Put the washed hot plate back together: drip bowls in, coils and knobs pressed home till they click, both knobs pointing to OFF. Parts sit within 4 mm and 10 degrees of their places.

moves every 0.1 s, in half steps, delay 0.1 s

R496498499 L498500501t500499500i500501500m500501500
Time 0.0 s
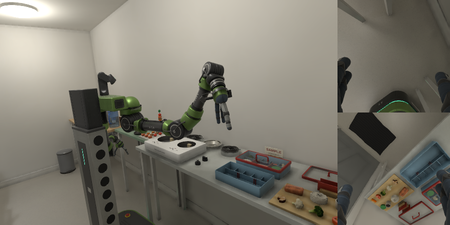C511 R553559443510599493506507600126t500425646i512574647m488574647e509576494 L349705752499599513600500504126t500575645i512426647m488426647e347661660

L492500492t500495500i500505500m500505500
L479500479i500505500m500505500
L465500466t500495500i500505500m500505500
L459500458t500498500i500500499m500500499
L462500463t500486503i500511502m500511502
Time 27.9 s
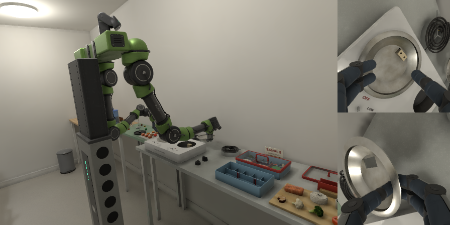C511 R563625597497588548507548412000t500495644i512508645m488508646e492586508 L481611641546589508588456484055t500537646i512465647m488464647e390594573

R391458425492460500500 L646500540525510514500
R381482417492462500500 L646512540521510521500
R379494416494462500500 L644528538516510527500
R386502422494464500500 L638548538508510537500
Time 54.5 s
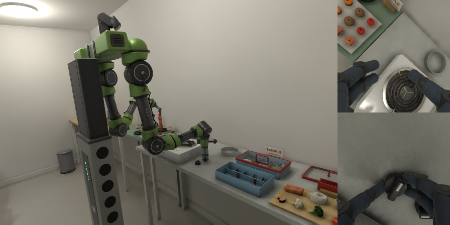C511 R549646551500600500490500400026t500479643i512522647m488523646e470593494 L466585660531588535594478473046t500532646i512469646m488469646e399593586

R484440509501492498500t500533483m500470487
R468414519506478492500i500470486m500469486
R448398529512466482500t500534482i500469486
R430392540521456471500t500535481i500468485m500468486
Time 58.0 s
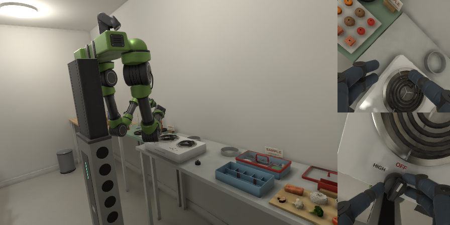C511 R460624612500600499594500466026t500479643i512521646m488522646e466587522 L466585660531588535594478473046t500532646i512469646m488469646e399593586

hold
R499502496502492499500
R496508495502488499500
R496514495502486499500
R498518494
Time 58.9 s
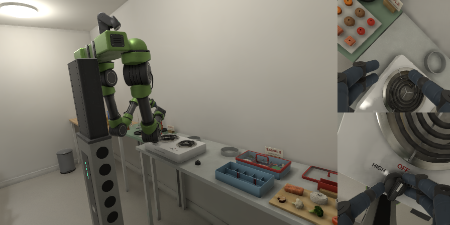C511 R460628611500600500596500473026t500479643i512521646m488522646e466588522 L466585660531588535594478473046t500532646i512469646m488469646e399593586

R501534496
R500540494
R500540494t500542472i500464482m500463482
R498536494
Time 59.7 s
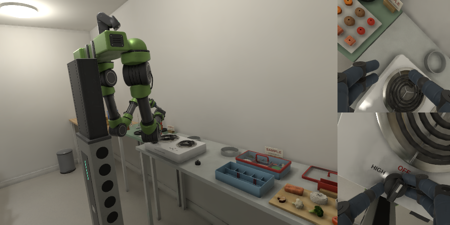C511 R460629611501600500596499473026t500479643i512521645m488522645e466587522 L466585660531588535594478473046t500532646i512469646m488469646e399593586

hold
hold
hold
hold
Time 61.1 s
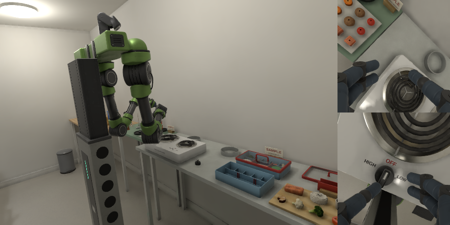C511 R466620607502600504594499466042t500471644i512529647m488529646e466589519 L466585660531588535594478473046t500532646i512469646m488469646e399593586

R608432411529548486500t500499501 L533498439501504502500
R609432409533548484500t500499501 L552498404501506502500
R611432408534548482500 L564498382502508499500
R611436408532548483500 L571498368503510497500
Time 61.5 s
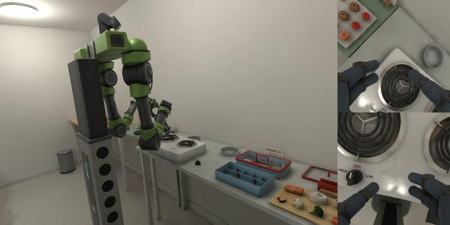C511 R485608592514597520580501440046t500468645i512531647m488530646e465593498 L473585648531588535593479470046t500532646i512469646m488469646e397593581

R611442408528546482500 L573498363503510495500
R615456407524546483500 L575500360502512491500
R619472406518546484500 L575500362499512490500
R621488406517546487500 L575500362497512490500
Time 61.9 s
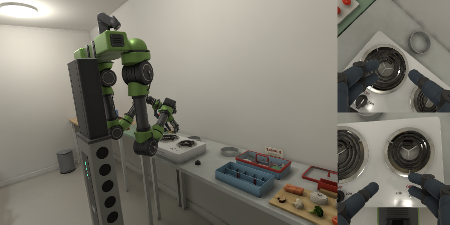C511 R501601580527592528565504424046t500468645i512531647m488530646e461594488 L484585629535587534591477465046t500532646i512469646m488469646e394594577

R621496406515546487500 L573500363494512493500
R621500406514546490500 L575498362491514496500
R623500407514546490500 L575498362487514499500
R623500407513546494500 L575498362487514504500
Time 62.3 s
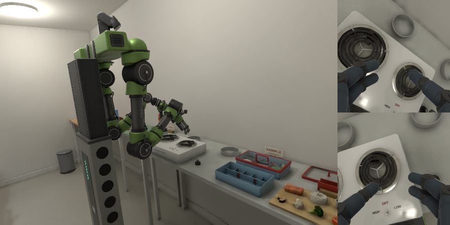C511 R521599565539588528544509411046t500468645i512531647m488530646e454593481 L496585608540587529588473460046t500532646i512469646m488469646e393594576

R625502406510546497500 L575500362485512506500
R625502406507548504500 L575514367486512508500
R625500406507548509500 L572534372484512509500
R625500406507546510500 L566560382485512513500
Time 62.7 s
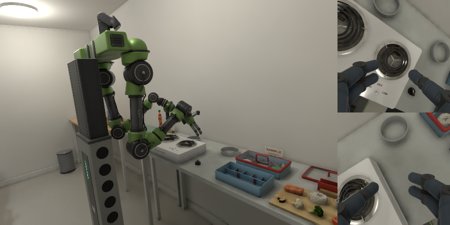C511 R541599550545586522521514403046t500468645i512531647m488530646e451593483 L508586586538590520586473457046t500532646i512469646m488469646e402593576

R625498406508542512500 L560582389486512516500
R619498408511540509500 L556598397487512520500
R613498414512538507500 L553606402488510524500
R594500428514534504500 L554608404489510528500
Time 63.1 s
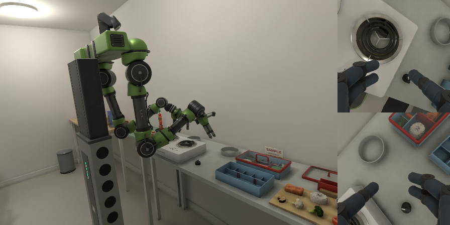C511 R561600536544588516497520402046t500468645i512531647m488530646e460594489 L518599568530595511586478453046t500532646i512469646m488469646e410592575

R572498444511526501500 L554610404490510532500
R542498465506516500500 L554608404490510532500
L554608404492510531500
L549606409491510527500
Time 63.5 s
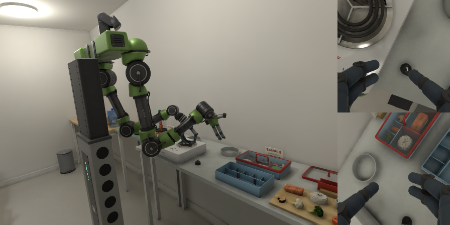C511 R572600527545588515483525405046t500468645i512531647m488530646e468593490 L528619551512599505586492449046t500532646i512469646m488469646e424588570

L546604419493510525500
L534590436492508517500
L523572458
L510546476
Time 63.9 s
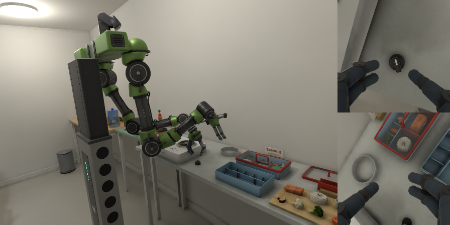C511 R573600527545588515483525405046t500468645i512531647m488530646e468593490 L534633540500600501584500445046t500532646i512469646m488469646e434584567

hold
hold
hold
hold
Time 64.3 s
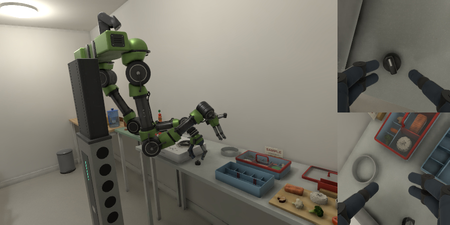C511 R572600527545588515483525405046t500468645i512531647m488530646e468593490 L535637538500600500583500445046t500532646i512469646m488469646e436583566

hold
hold
hold
R495498504 L497498503
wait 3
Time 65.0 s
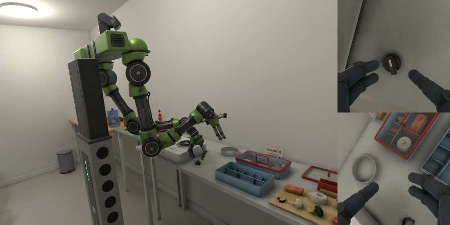C511 R572600527545588515483525405046t500468645i512531647m488530646e468593490 L535637538500600500583500445046t500532646i512469646m488469646e436583566

hold
L497512503
L495524504
L495534504
L495534504
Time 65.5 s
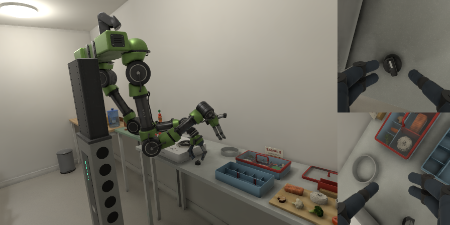C511 R572600527545588515483525405046t500468645i512531647m488530646e468593490 L535639539500600500583500445046t500532646i512469646m488469646e436583566

L496532501
L496526501
hold
L498508499500500500500
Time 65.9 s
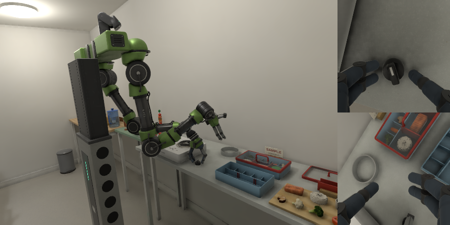C511 R572600527545588515483525405046t500468645i512531647m488530646e468593490 L535645539500600500583500445046t500532646i512469646m488469646e435583566

hold
hold
hold
hold
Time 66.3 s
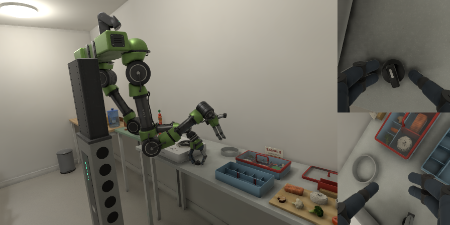C511 R572600527545588515483525405046t500468645i512531647m488530646e468593490 L535646539500600500583500445046t500532646i512469646m488469646e436583566

Lt500495500i500505500m500504500
hold
Lt500495500m500504500
Lt500495500i500505500m500504500
Lt500495500i500504500m500504500
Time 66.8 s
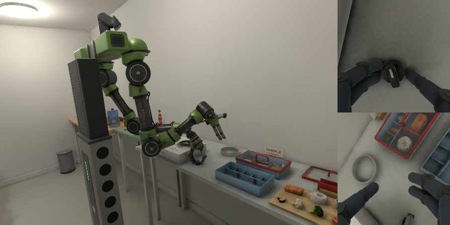C511 R572600527545588515483525405046t500468645i512531647m488530646e468593490 L535646539500600500583500445036t500527646i512474646m488473646e436583566

Lt500495500i500505500m500504500
Lt500499500i500499500m500504500
Lm500504501
Lt500490497i500507498m500506499
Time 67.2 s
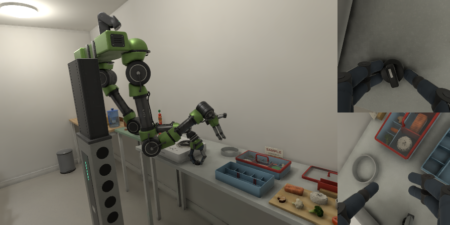C511 R572600527545588515483525405046t500468645i512531647m488530646e468593490 L535646539500600500583500445031t500524646i512475647m488476647e436583566

Lt500472487i500522492m500519493
Lt500468484i500525491m500523491
Lt500468484i500526490m500525490
L496486501t500468483i500528488m500527488
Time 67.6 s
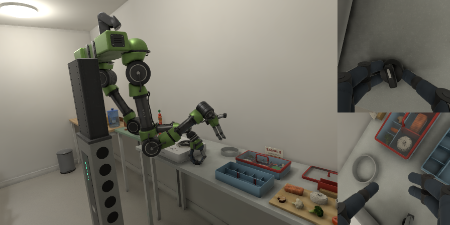C511 R572600527545588515483525405046t500468645i512531647m488530646e468593490 L535646539500600500583500445026t500520644i512477646m488477647e436583566

L493466504500502500500
L482440511498510492500
L467416522496522480500t500469484
L445402534495534468500
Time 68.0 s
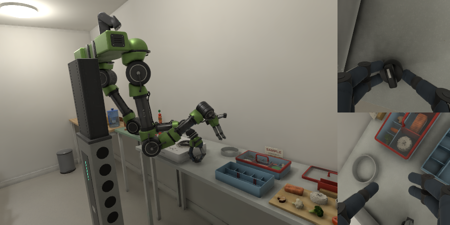C511 R572600527545588515483525405046t500468645i512531647m488530646e468593490 L533638540503600499581497441026t500520644i512477646m488477646e432585568

L428396547496542457500t500465480i500532486m500530486
L411404559499548459500t500461476i500535483m500534483
L399422568504548470500t500458472i500538481m500537481
L388446575509548489500
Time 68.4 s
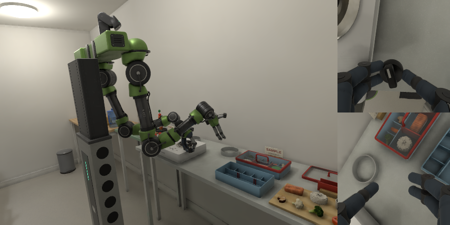C511 R572600527545588515483525405046t500468645i512531647m488530646e468593490 L523625547522598496565482426025t500520644i512477646m488477646e418590572

L385470580513548511500t500459473
L389488579516548529500
L398502573514546542500
L417510561511540540500
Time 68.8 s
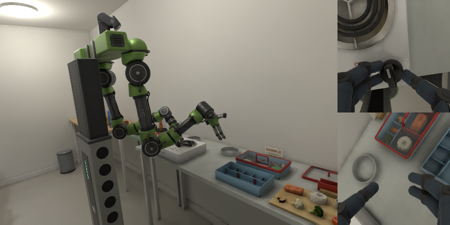C511 R572600527545588515483525405046t500468645i512531647m488530646e468593490 L506620559517599497545490411025t500519644i512477646m488477646e406593575

L438520545507530531500
L459520530503520518500
L475516515
hold
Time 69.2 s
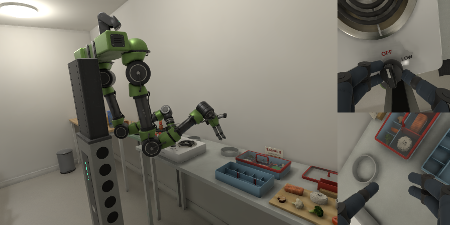C511 R572600527545588515483525405046t500468645i512531647m488530646e468593490 L496623566501600499531499405025t500519644i512477646m488477646e408592577

hold
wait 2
L498498501
L498502499502498499500t500460474m500538480
L499508496502494499500
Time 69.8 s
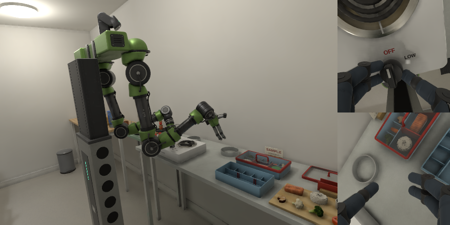C511 R572600527545588515483525405046t500468645i512531647m488530646e468593490 L496623567500600499530499404025t500519644i512477646m488477646e408592577

L498514494502492499500
L499518496
L499518498
L498520499
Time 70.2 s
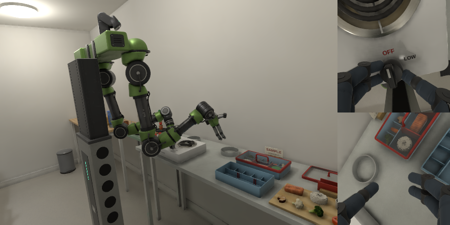C511 R572600527545588515483525405046t500468645i512531647m488530646e468593490 L496625566500600500533500405025t500519644i512477646m488477646e407593576

L498522501
L498526501
L498530501
L496538501
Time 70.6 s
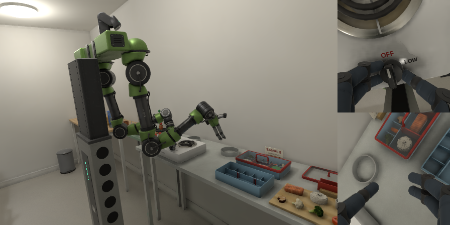C511 R572600527545588515483525405046t500468645i512531647m488530646e468593490 L496628566500600500533500406025t500519644i512477646m488477646e406593576

L496542501t500458472m500536483
L496540501
L496530501
L496512501499500502500
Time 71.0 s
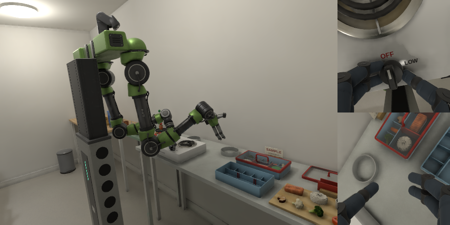C511 R571599527545588515483525405046t500468645i512531647m488530646e468593490 L496629566501600501533501406025t500519643i512477645m488477645e406592576

L496500501
L496496501
L496496501
L496496501
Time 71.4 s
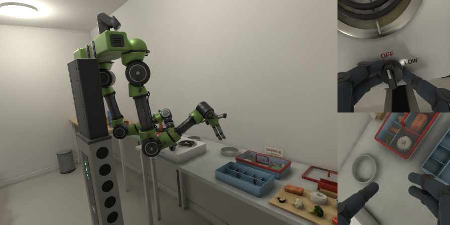C511 R572600527545588515483525405046t500468645i512531647m488530646e468594490 L496629566500600501533501406025t500519643i512477645m488477645e406593576

hold
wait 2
L496496501t500476489i500520493m500519493
L496494501t500499500i500501500m500501500
Lt500501500i500499500m500499500
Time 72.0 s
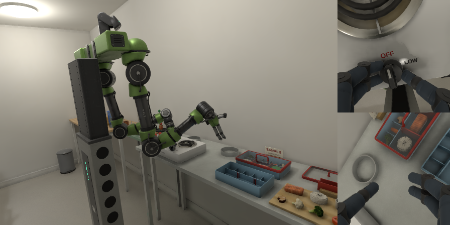C511 R572600527545588515483525405046t500468645i512531647m488530646e468593490 L496629566500600501533501406026t500520643i512477646m488477646e406593576

L496490501t500502500i500498500m500497500
L496472499t500502499i500497500m500497500
L494450500499500498500t500508500i500492500m500492500
L485426500497500482500t500516501i500488501m500488501
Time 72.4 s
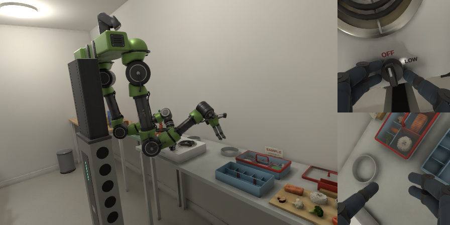C511 R572600527545588515483525405046t500468645i512531647m488530646e468593490 L496627566500600501533501406032t500523644i512474646m488474646e406593576

L474412503497500466500t500514501
L462402505495500452500t500509501i500494500
L457398504495500445500m500497500
L459404503494500448500i500499500
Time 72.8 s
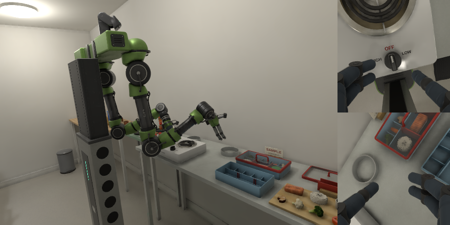C511 R572600527545588515483525405046t500468645i512531647m488530646e468593490 L493615566514599499533494406057t500538645i512463647m488463647e400593576

L465418502496500455500
L475444501496500470500
hold
hold
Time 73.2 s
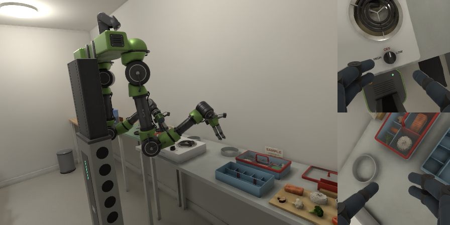C511 R572600527545588515483525405046t500468645i512531647m488530646e468593490 L488600567540592496530483406059t500539645i512462647m488462647e386593574

hold
hold
hold
hold
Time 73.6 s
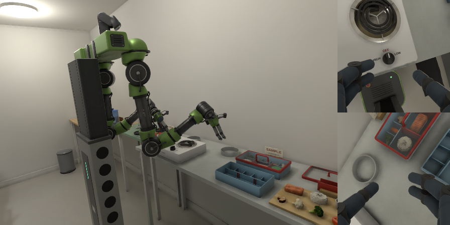C511 R572600527545588515483525405046t500468645i512531647m488530646e468593490 L488599567541591496530482406059t500539645i512462647m488462647e385593574

hold
hold
L498502499
hold
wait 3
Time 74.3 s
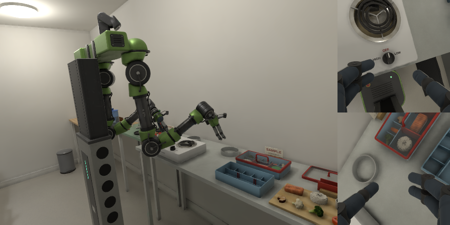C511 R572600527545588515483525405046t500468645i512531647m488530646e468593490 L488600567541591495530482406059t500539645i512462647m488462647e385593574

hold
hold
hold
hold
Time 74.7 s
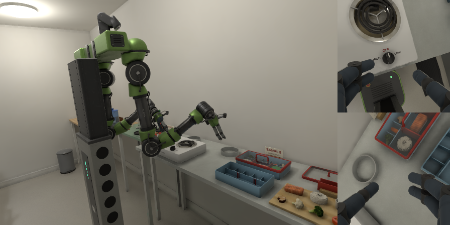C511 R572600527545588515483525405046t500468645i512531647m488530646e468593490 L488600567541591495530482406059t500539645i512462647m488462647e385593574

hold
hold
hold
hold
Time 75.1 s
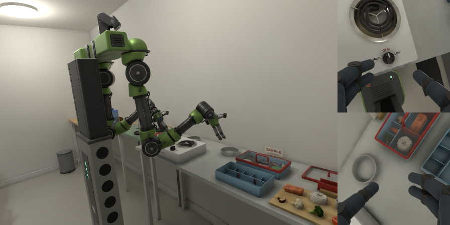C511 R572600527545588515483525405046t500468645i512531647m488530646e468593490 L488600567541591495530482406059t500539645i512462647m488462647e385593574

done
